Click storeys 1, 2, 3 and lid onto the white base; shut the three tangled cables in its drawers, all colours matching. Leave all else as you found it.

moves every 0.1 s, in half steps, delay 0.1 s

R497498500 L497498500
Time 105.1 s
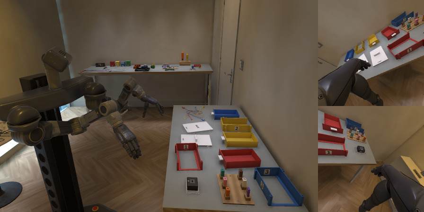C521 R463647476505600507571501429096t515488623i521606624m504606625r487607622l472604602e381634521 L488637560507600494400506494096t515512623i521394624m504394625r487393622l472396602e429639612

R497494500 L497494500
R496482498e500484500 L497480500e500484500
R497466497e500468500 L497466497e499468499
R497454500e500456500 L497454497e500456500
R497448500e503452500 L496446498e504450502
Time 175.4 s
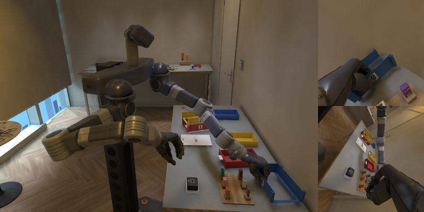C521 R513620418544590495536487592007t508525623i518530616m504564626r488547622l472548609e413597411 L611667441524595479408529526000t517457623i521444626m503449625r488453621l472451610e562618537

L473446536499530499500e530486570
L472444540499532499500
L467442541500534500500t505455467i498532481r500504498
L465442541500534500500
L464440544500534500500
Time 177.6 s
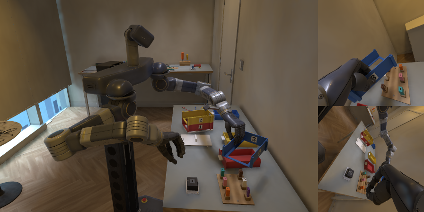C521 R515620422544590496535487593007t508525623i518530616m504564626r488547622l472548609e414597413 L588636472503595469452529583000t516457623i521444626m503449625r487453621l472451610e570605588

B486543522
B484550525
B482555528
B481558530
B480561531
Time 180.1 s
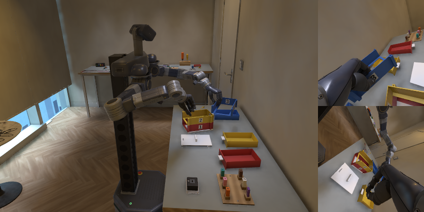C521 R540620526544590508507487599007t508525623i518530616m504564626r488547622l472549609e446597490 L596636595511595470431529566000t516457623i521444626m503449625r487453621l472451610e547605701

R506498521500494500500i503530509m500502500l500516500 L468494521499522499500t501456469i498534479m502516490
R516498540500488500500i501523504r501508500l501508499 L462494527499528499500
R526498560500482500500l501505500e556490481 L458494528500532500500
R535498576500478500500r500503500e576484479 L456494530500534500500m501515491
R542498586500476500500e598488482 L456494530500536500500
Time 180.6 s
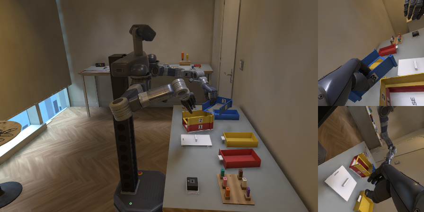C521 R545620536542590513497487599023t515527624i521564625m504566625r488566622l473567609e454596487 L587635601504595468450529581000t516457623i521444626m505449625r487453621l472451610e542605709

R542498589499474499500e604488488 L455494528499536499500
R542498589499474499500e609490497 L455494528499536499500
R542496589500474500500e610492504 L455494528500534500500
R542496589501474499500e617488517 L457492527500534500500
R542498589501474499500e615488527 L455494525500536500500
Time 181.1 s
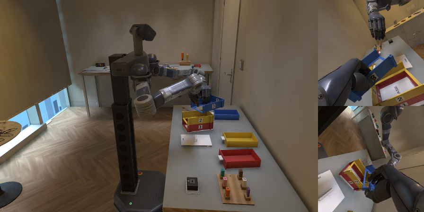C521 R556619559538590522475488596023t515527624i521565625m504566625r488566622l473568610e483592485 L576634608495595468477530592000t516457623i521444626m504449625r487453621l472451610e535609714

R541498588500474500500e613492537 L461498523500534500500
R539500584500474500500e605494545 L470506520499530499500t500457470m502516491e497508497
R533512568501478499500e578506540 L474520516500522500500
R521526549501486499500e551514532 L478530512500512500500
R509532524500492500500e529514519 L486534505
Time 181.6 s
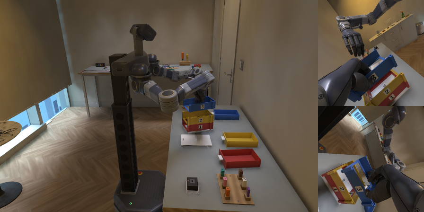C521 R568620582531590530452487587023t515527624i521565625m504566625r488566622l473568610e511590495 L566635614486594470504531595000t515457623i521444626m503449625r487453621l472451610e533613714

R501528507e510516507 L493530501
R499516501500500497500 L497518500
Lm502517490
hold
hold
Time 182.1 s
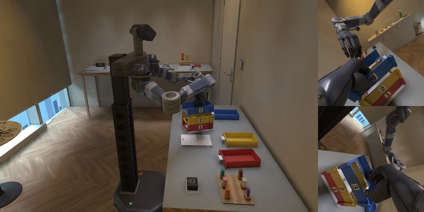C521 R569626585531590531449488585023t515527624i521565625m504566625r488566622l473568610e515594497 L564642614486594470506531595000t515457623i521444626m504449625r487453621l472451610e531617714

Lm501516491
hold
L499500499
hold
hold
L497498500
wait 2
R499510499 L499506499500502503500
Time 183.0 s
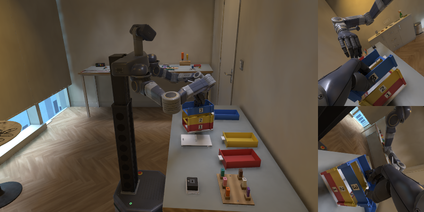C521 R569626585531590531449488585023t515527624i521565625m504566625r488566622l473568610e514594497 L564642614486594470506531595000t515457623i521444626m504449625r487453621l472451610e531617714

R497522497 L500514497
R499528496500502500500 L501514499500502503500
R497526497 L500508500
R497524497 L497504500
R499520499500500500500e501504501
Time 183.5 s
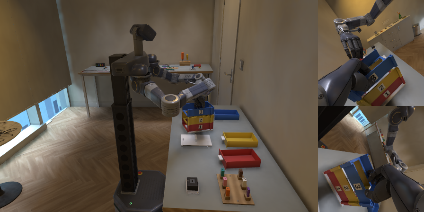C521 R569633584531590531450488586023t515527624i521565625m504566625r488566622l473568610e513597497 L565645614483594471507531595000t515457623i521444626m504449626r487453621l472451610e531618713

R497510500
R497502500
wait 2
Li498535478m501516490
hold
R499500501
R499510501 L499500501
R497522500 L499502501
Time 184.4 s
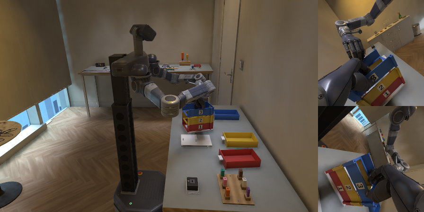C521 R569635584531590531450487586023t515527624i521565625m504566625r488566622l473568610e513598497 L565645614483594471507531595000t515457623i521445626m504449625r487453621l472451610e531618713

R497528500 L499504501
R499526501 L497506500
R499524501 L497506500
R497520500 L499504501
R497512500
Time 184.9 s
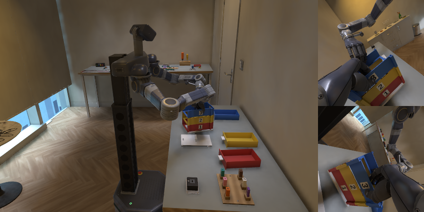C521 R569641584531590531450487586023t515527624i521565625m504566625r488566622l473568610e512602497 L565646614483594471507531595000t515457623i521445626m505449625r487453621l472451610e531619713

L497500500
hold
hold
Rt500505500i500497500m500495500r500496500l500495500
Rt500506500i500496500r500495500
Rt500506500i500496500m500494500r500495500l500494500
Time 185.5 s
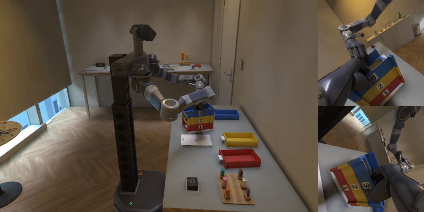C521 R569644584531590531450487586022t515528624i521565625m504565626r488566622l473567610e512604498 L565647614483594471507531595000t515457623i521444626m505449625r487453621l472451610e531619713

Rt500505500i500496500m500494500r500495500l500494500
Rt500505500i500496500m500494500r500495500l500494500
Rt500505500i500496500m500494500r500495500l500494499
Rt500505500i500495500m500494500r500495500l500494499
Rt500505500i500495500m500495500r500495500
